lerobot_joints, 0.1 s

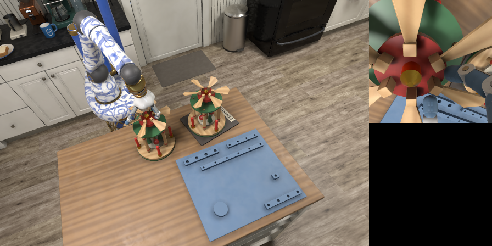R joints -33 15 -14 96 12 70 -77, 458 185 239, -4 12 -99, -3 99 12, 95, tips 0 -114 126, 23 13 147, -23 13 147. Torso joints 570. Base. Camera 1168 137 1033, -59 16 -79, 37 93 -8
{"j1.pos": -32.7, "j2.pos": 15.0, "j3.pos": -14.5, "j4.pos": 95.8, "j5.pos": 11.7, "j6.pos": 69.9, "j7.pos": -77.4, "grip.pos": 67, "thumb_x.pos": 0.0, "thumb_y.pos": -114.0, "thumb_z.pos": 125.8, "index_x.pos": 22.7, "index_y.pos": 13.0, "index_z.pos": 146.6, "middle_x.pos": -23.2, "middle_y.pos": 13.0, "middle_z.pos": 146.9, "t1.pos": 570.5, "forward.pos": 0.0, "left.pos": 0.0, "turn_left.pos": 0.0}

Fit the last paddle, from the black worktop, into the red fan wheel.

{"j1.pos": -32.7, "j2.pos": 14.6, "j3.pos": -14.5, "j4.pos": 95.1, "j5.pos": 11.6, "j6.pos": 70.9, "j7.pos": -77.2, "grip.pos": 67, "thumb_x.pos": 0.0, "thumb_y.pos": -115.1, "thumb_z.pos": 125.6, "index_x.pos": 22.9, "index_y.pos": 12.9, "index_z.pos": 146.5, "middle_x.pos": -22.8, "middle_y.pos": 12.4, "middle_z.pos": 146.4, "t1.pos": 570.5, "forward.pos": 0.0, "left.pos": -0.1, "turn_left.pos": 0.0}
